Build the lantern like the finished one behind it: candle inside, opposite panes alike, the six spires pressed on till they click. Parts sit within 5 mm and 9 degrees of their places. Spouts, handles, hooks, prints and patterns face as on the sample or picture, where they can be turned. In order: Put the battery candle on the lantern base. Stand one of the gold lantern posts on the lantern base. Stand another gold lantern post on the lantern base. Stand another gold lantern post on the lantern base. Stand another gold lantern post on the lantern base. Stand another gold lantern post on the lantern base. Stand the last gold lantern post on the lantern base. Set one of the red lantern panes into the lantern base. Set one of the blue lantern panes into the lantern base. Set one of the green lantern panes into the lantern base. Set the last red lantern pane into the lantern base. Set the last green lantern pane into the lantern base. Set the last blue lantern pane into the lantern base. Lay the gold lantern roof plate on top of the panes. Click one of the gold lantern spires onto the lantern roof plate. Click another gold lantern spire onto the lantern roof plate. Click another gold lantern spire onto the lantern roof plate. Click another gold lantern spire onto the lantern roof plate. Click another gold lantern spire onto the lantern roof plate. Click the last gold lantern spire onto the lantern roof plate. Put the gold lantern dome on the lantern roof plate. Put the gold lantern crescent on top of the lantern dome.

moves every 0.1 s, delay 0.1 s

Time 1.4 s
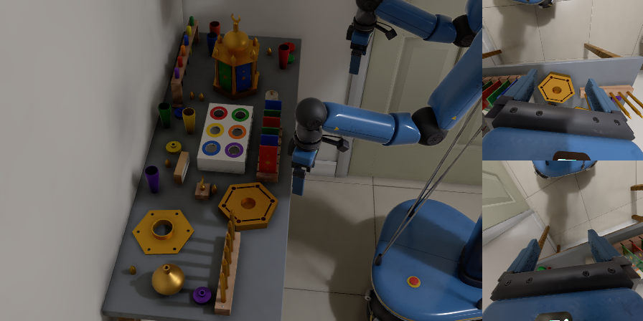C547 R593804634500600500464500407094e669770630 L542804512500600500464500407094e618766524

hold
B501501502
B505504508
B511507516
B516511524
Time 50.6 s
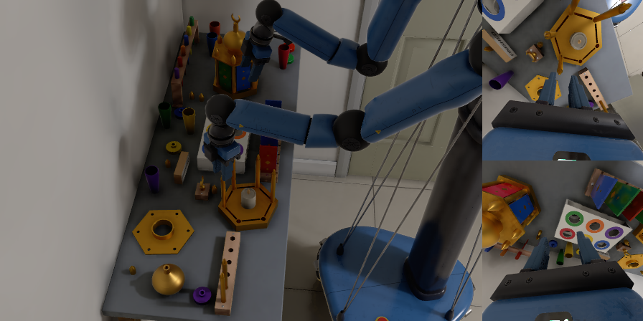C547 R507801619476597506536514408054e594772598 L489808520500600500564500423027e567749502

L502497452500495500500
L502497448500494500500
L502499447500494499500
L502499447500494499500
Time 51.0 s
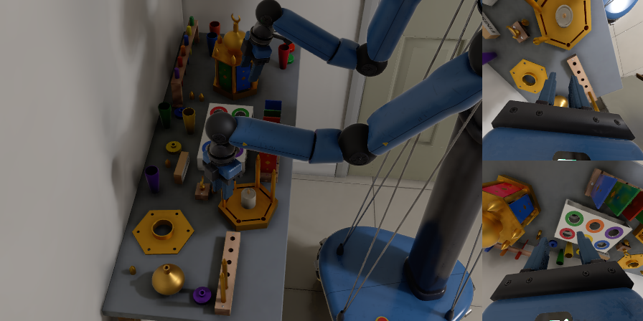C547 R507801619476597506536514408054e594772598 L489806500499600500570501428027e569753493

L502499448499494500500
L502500448499494500500
L502500449500494500500
L502500451500495500500
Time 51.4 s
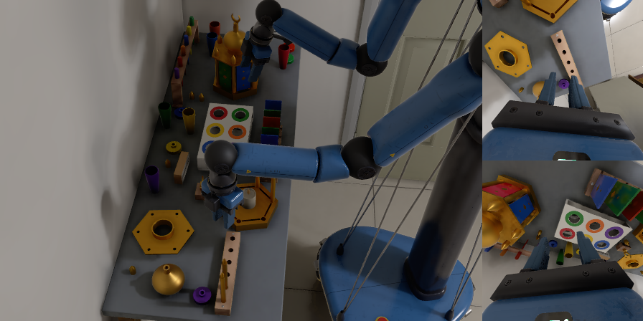C547 R507801619476597506536514408054e594772598 L490806474500600500577500436027e569753480

L502502458499496500500
L501504467499496500500
L501510479
L501518490500499500500
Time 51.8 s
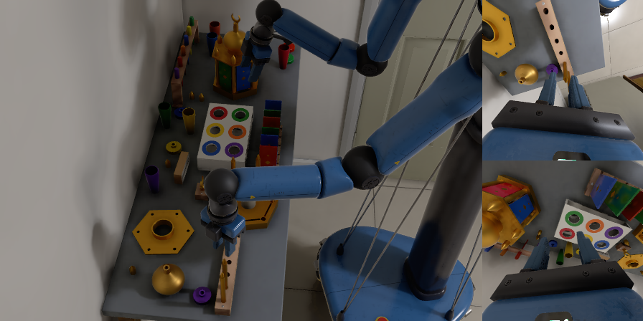C547 R507801619476597506536514408054e594772598 L491808457500600500581500441027e569751474

L501528496
L500535499
L500534500
L500528500
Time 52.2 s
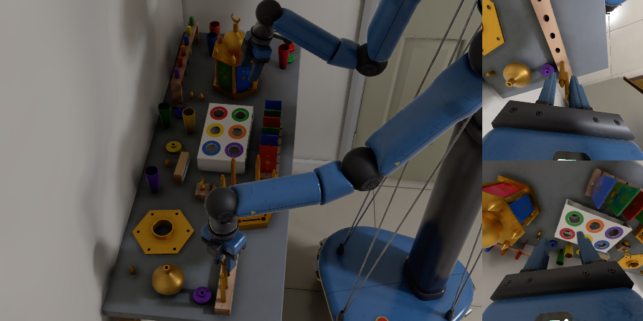C547 R507801619476597506536514408054e594772598 L491819455501600500581500442027e568750473

L500519501
L500511501
L500504500
L500501500
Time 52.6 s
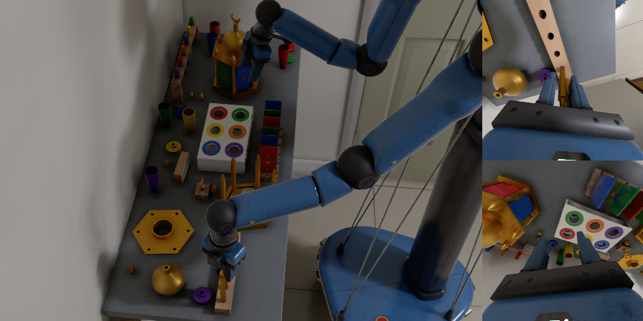C547 R507801619476597506536514408054e594772598 L491829455501600500581500442027e566748473

hold
L500499500500500500473
hold
hold
hold
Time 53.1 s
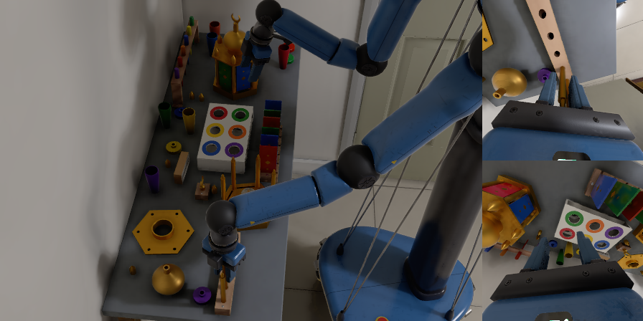C547 R507801619476597506536514408054e594772598 L491829455500600500581500442016e566748473

hold
hold
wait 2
L500494500
L500487500
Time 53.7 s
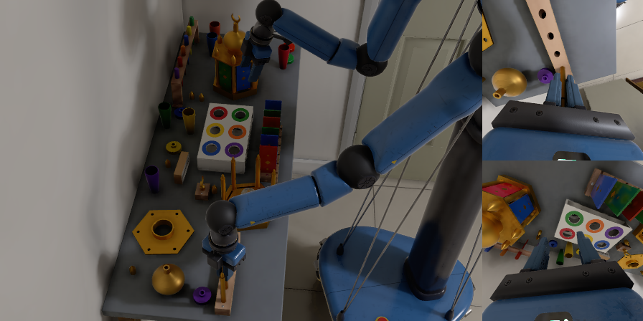C547 R507801619476597506536514408054e594772598 L491829455500600500581500442012e566748473

L501483501
L502482503
L504485508500501500500
L507488516500502500500
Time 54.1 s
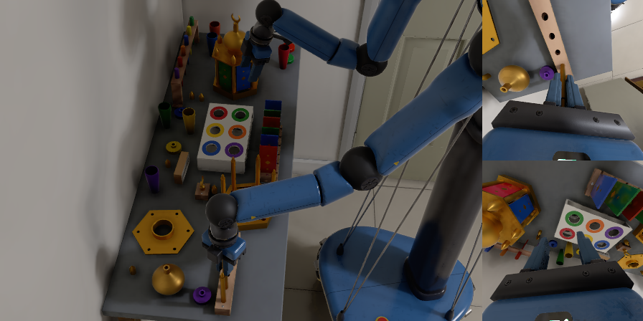C547 R507801619476597506536514408054e594772598 L491821456500600500581500441012e569751474

L513492528500504500500
L518494539500505500500
L521496545500506500500
L522497547500507500500
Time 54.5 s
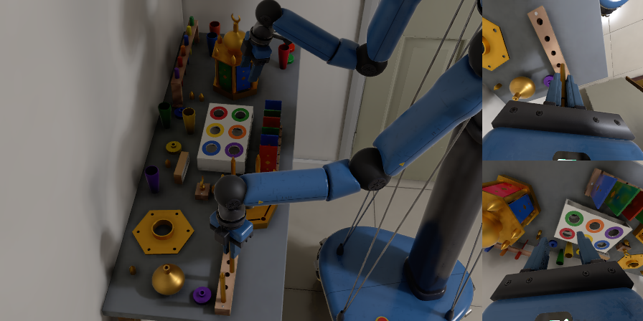C547 R507801619476597506536514408054e594772598 L497818470500600500577500436012e578759482

L523498548501507499500
L523498548501506499500
L522499548501506500500
L521499547500506500500
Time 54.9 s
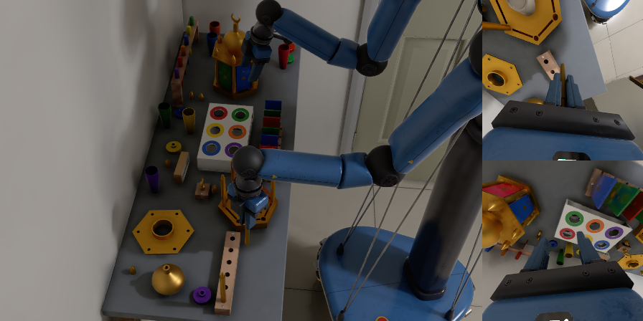C547 R507801619476597506536514408054e594772598 L508817491500600500570500429012e589765489

L519500543500506500500
L517502536501505499500
L512507525501503499500
L507512516500502500500
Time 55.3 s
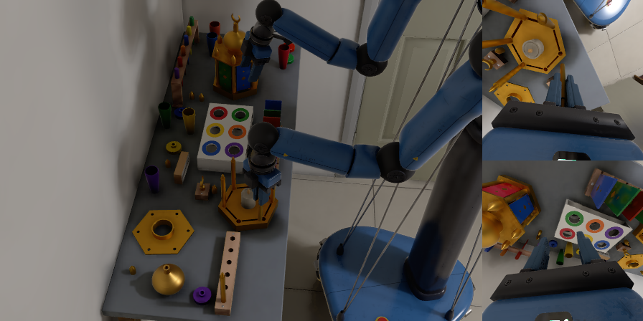C547 R507801619476597506536514408054e594772598 L515817507500600500565500424012e593767493

L503512507
L501510502
L500505500
hold
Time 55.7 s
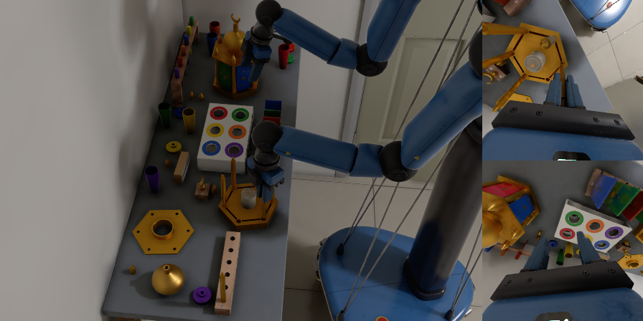C547 R507801619476597506536514408054e594772598 L517823512500600500563500423012e595767494

hold
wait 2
L500500499
L500501500
L500503500
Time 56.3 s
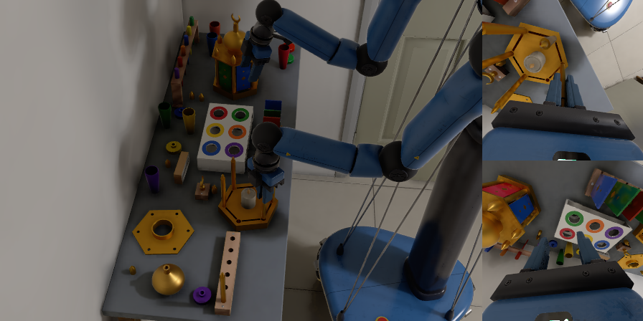C547 R507801619476597506536514408054e594772598 L517823512500600500563500423012e595767494

L500504500
L500505500
L500505500
L500505500
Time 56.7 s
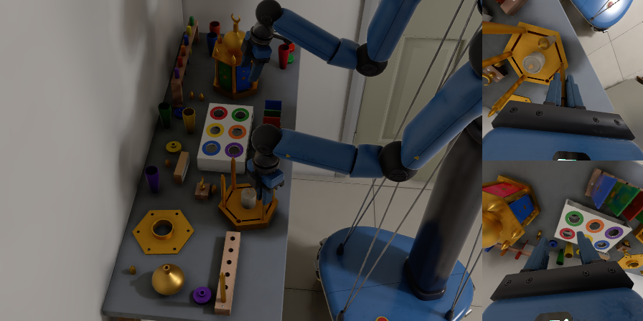C547 R507801619476597506536514408054e594772598 L517825512500600500563500423012e595767494

L500505500
L500505500
L500505500
L500505500
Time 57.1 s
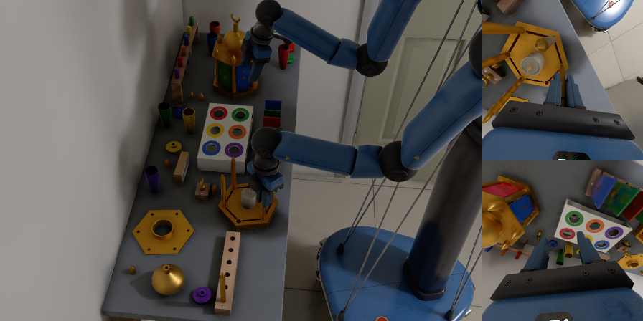C547 R507801619476597506536514408054e594772598 L517828512500600500563500423012e595767494

L500504500
hold
hold
L501500500500500500515
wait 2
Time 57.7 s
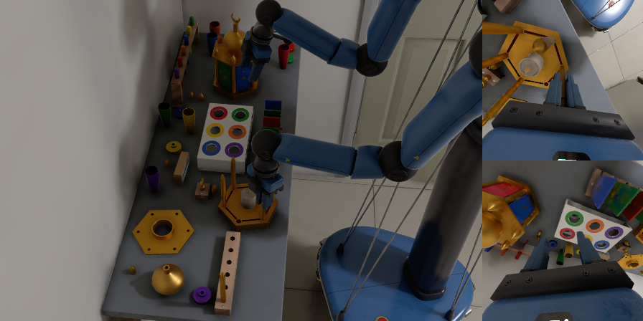C547 R507801619476597506536514408054e594772598 L517829512500600500563500423012e595767494

hold
L500500500
hold
hold
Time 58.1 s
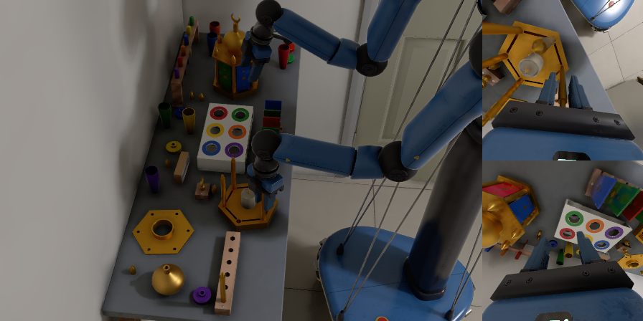C547 R507801619476597506536514408054e594772598 L517829512500600500563500423027e595767494

hold
hold
hold
hold
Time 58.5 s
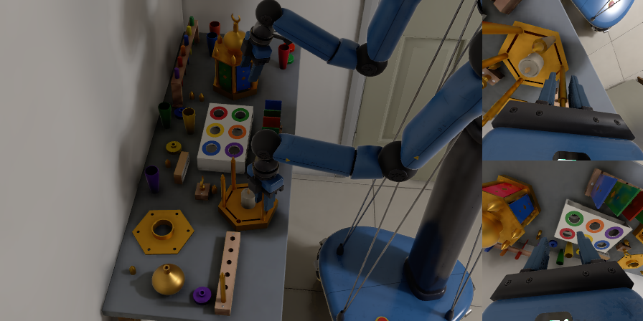C547 R507801619476597506536514408054e594772598 L517829512500600500563500423027e595767494

hold
hold
hold
L500493500
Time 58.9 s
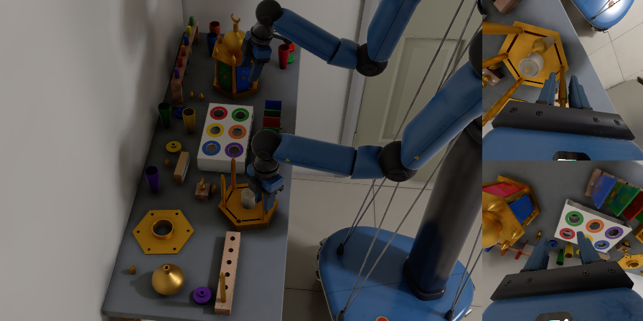C547 R507801619476597506536514408054e594772598 L517829512500600500563500423027e595767494

L500485500
L500474500
L501465500
L500465500
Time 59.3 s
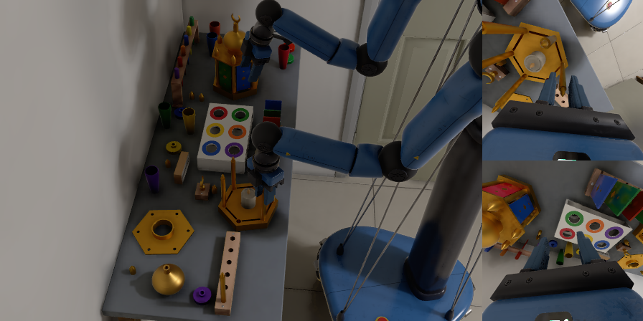C547 R507801619476597506536514408054e594772598 L517818512500600500563500423027e595767494

L499470498
L497478492
L494485485
L489492472
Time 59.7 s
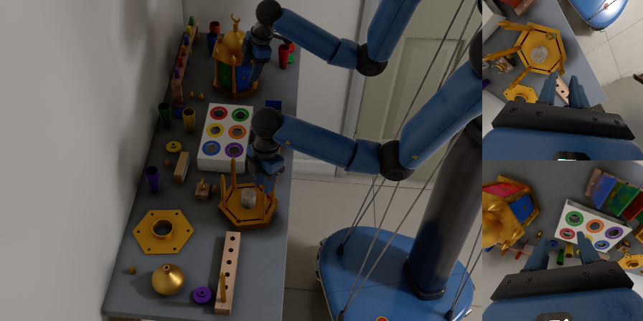C547 R507801619476597506536514408054e594772598 L515808508500600500563500423027e592766494

L484496460
L481497454
L480498451
L480498450
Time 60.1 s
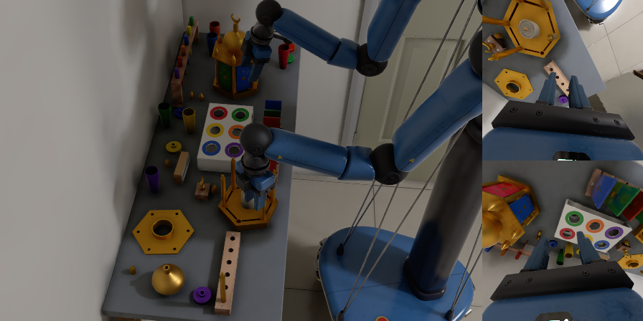C547 R507801619476597506536514408054e594772598 L507806489500600500563500423027e585763488

L480499450
L480499450
L480499451
L480500452
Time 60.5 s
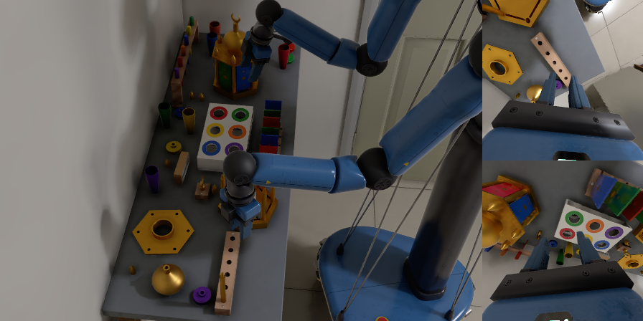C547 R507801619476597506536514408054e594772598 L499806469501600500563500423027e579759481

L481501453
L484501460
L488503468
L492509479
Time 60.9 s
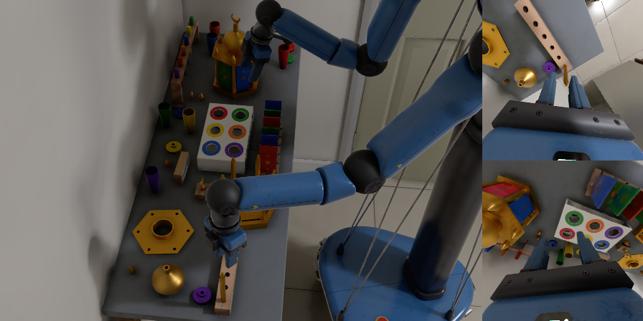C547 R507801619476597506536514408054e594772598 L491807449501600500563500423027e568750471

L495517489
L498527496
L500535499
L500535500
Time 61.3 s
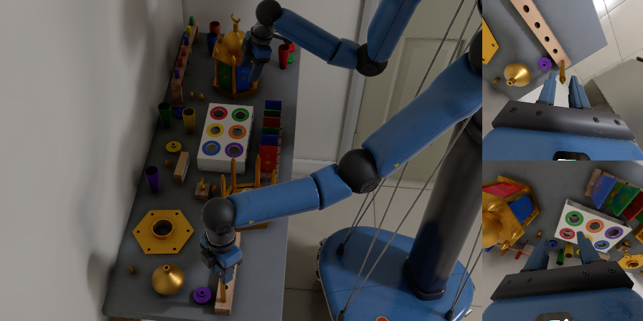C547 R507801619476597506536514408054e594772598 L490819446501600500563500423027e565746469

L500529500
L500520501
L500511501
L500505500
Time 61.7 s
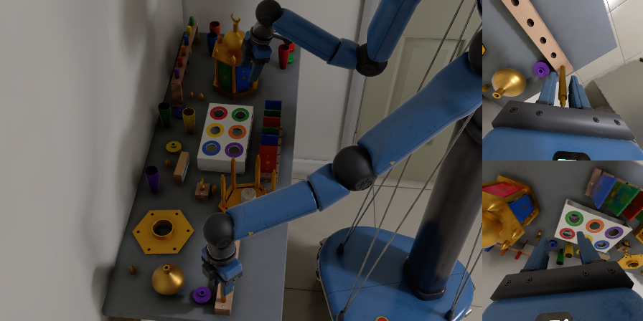C547 R507801619476597506536514408054e594772598 L490828446501600500563500423027e562744468

hold
L500499500
L501499500500500500473
hold
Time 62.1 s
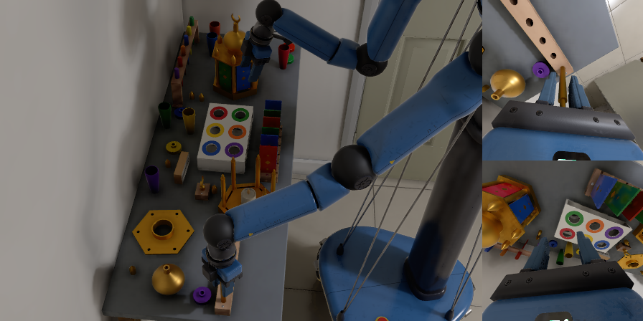C547 R507801619476597506536514408054e594772598 L490829446500600500563500423027e561743468

hold
hold
hold
hold
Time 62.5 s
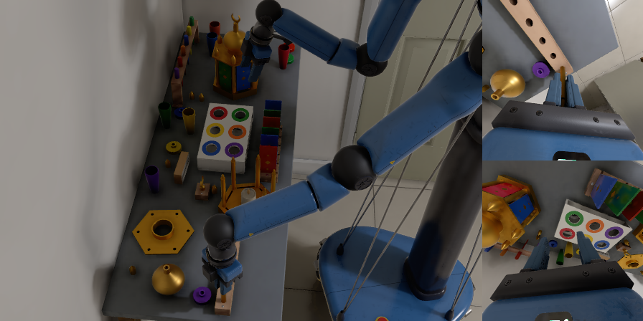C547 R507801619476597506536514408054e594772598 L490829446500600500563500423012e562743468

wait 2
L500493500
L500487500
L500483501
L501482503
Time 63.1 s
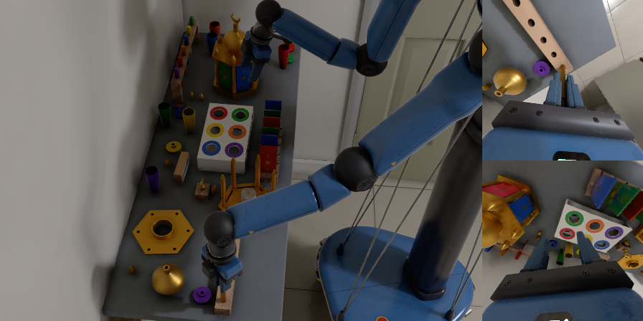C547 R507801619476597506536514408054e594772598 L490824446500600500563500423012e564745468

L502486510
L503491519
L504496532
L507500544
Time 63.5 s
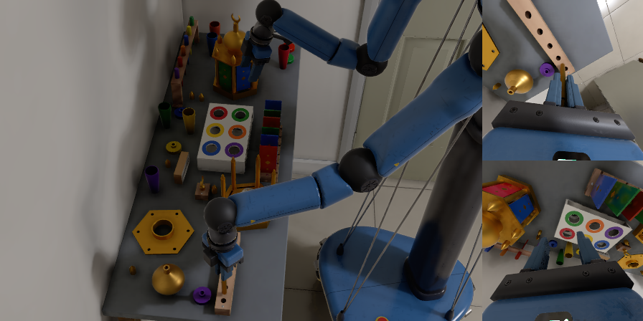C547 R507801619476597506536514408054e594772598 L491820452500600500563500423012e567749471

L508502551
L508501554
L508499554
L508497553
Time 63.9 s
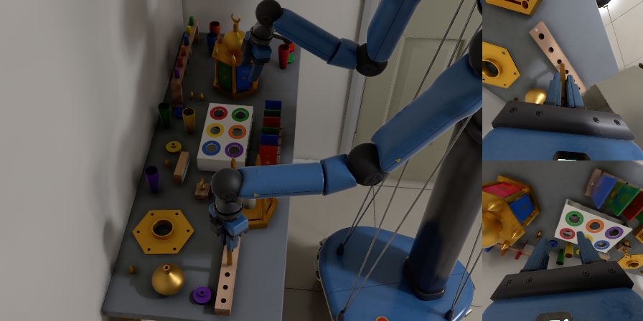C547 R507801619476597506536514408054e594772598 L494820478500600499563499423012e574756484

L508495553
L508494553
L507495548
L507498540
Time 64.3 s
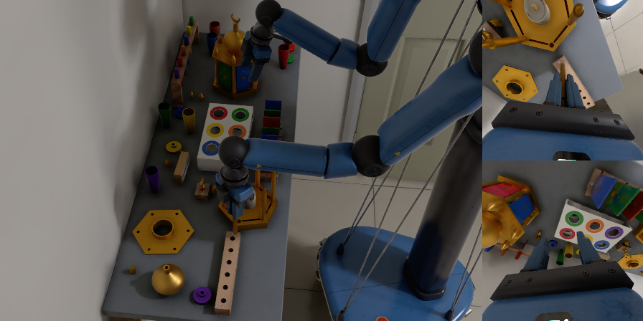C547 R507801619476597506536514408054e594772598 L498818500500600499563499423012e577758492

L505503529501500500500
L503509518
L501511508
L500510502
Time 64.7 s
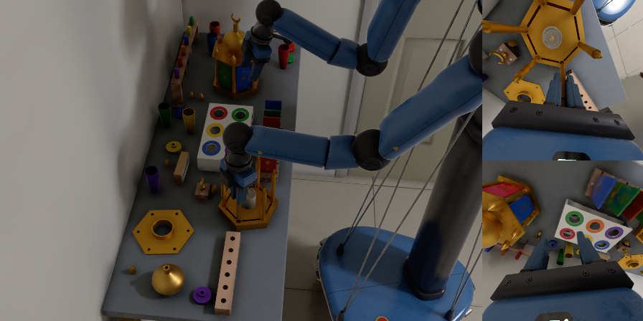C547 R507801619476597506536514408054e594772598 L499821509500600500563500423012e578759496

L500506500
hold
hold
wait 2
L500500500
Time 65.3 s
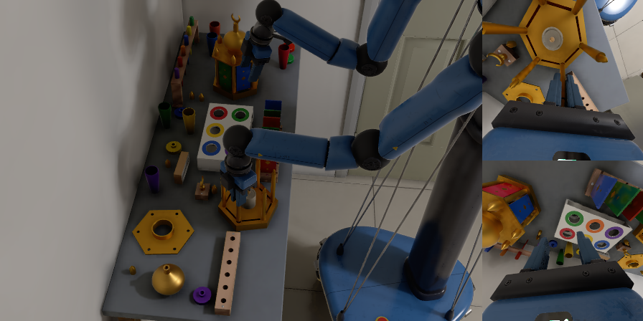C547 R507801619476597506536514408054e594772598 L499823510500600500563500423012e578759496

L500501500
L500502500
L500504500
L500505500
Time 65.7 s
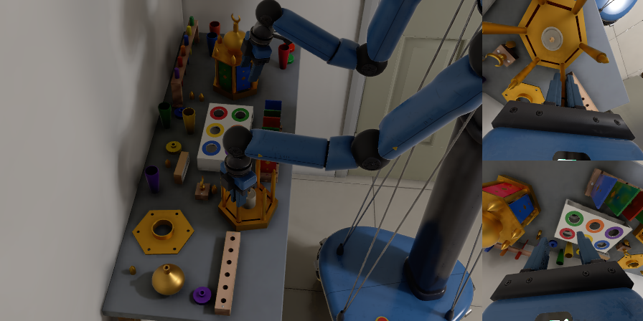C547 R507801619476597506536514408054e594772598 L499824509500600500563500423012e578758496

L500505500
L500505500
L500505500
L500505500
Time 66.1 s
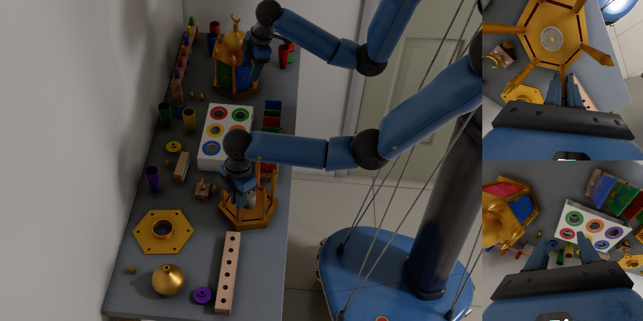C547 R507801619476597506536514408054e594772598 L499827510500600500563500423012e577758496

L500505500
L500505500
L501504500
hold
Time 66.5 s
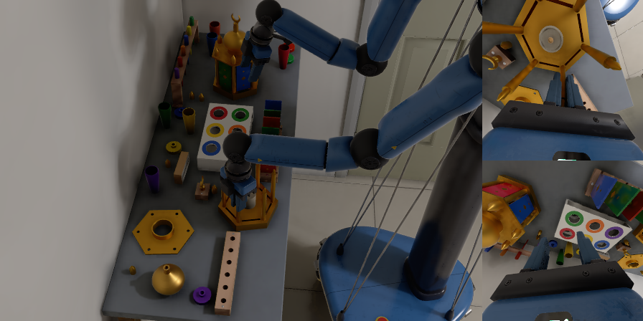C547 R507801619476597506536514408054e594772598 L499829509500600500563500423012e577758496

hold
L500500500500500500515
hold
hold
hold
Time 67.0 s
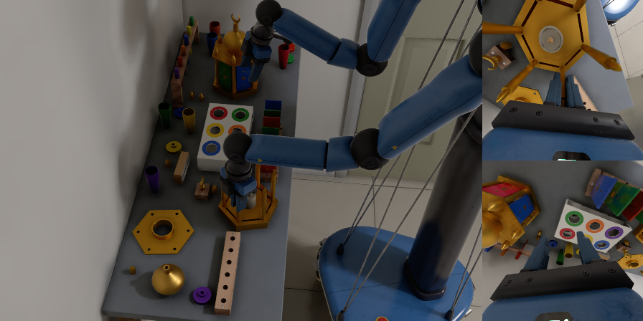C547 R507801619476597506536514408054e594772598 L499829510500600500563500423014e577758496

L500500500
hold
hold
hold
L500493500
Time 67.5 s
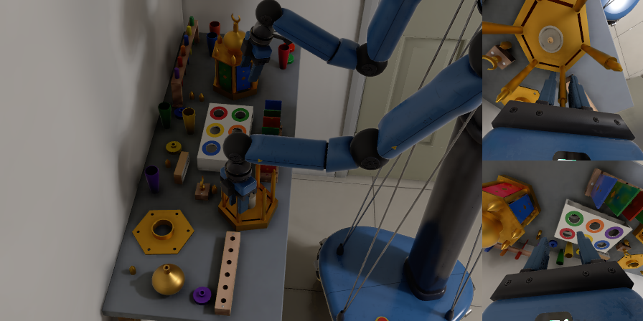C547 R507801619476597506536514408054e594772598 L499829510500600500563500423027e577758496

L500485500
L500475500
L501468500
L501467500
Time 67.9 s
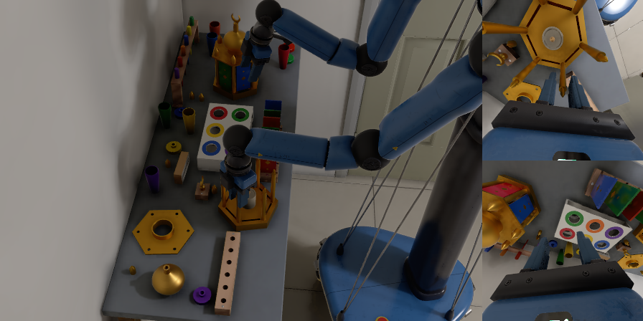C547 R507801619476597506536514408054e594772598 L499819510500600500563500423027e578759496

L501470501500500500494
L502476505500502500500
L504484510500505499500
L509491519500509499500
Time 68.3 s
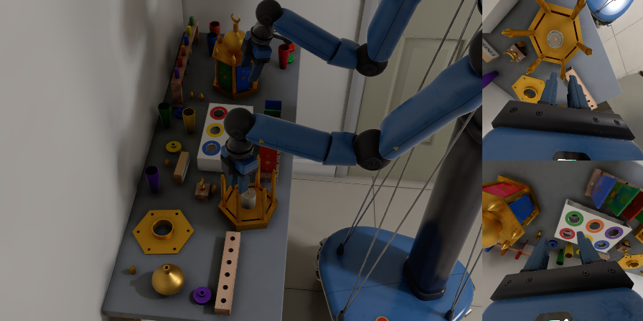C547 R507801619476597506536514408054e594772598 L500808512500600500560500420021e578759497

L513495528500513500500
L517497534500517500500
L519498537500518500500
L520499538500519500500
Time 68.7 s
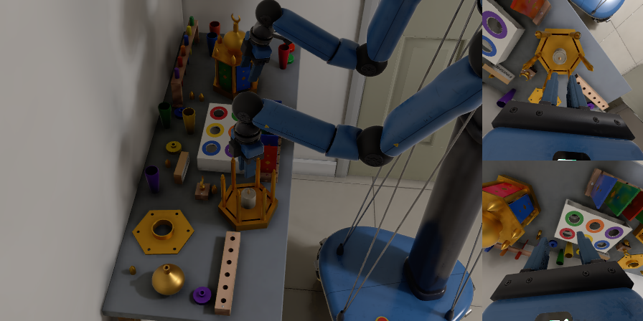C547 R507801619476597506536514408054e594772598 L506807524500600500543500410021e581760500

L519500539500519500500
L518501539500519500500
L518503538500518500500
L517505536500517500500
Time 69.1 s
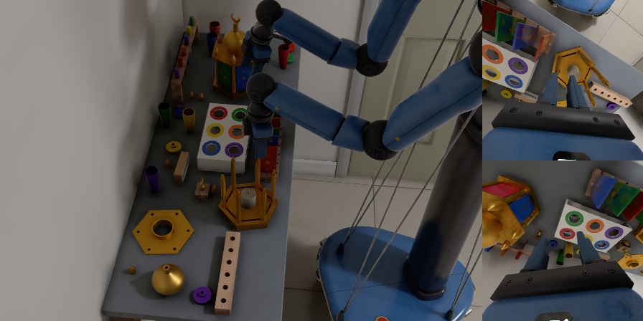C547 R507801619476597506536514408054e594772598 L515807543500600500512500401021e586761508

L516507533500516500500
L512511526501513500500
L508515518501509500500
L505513509500505499500
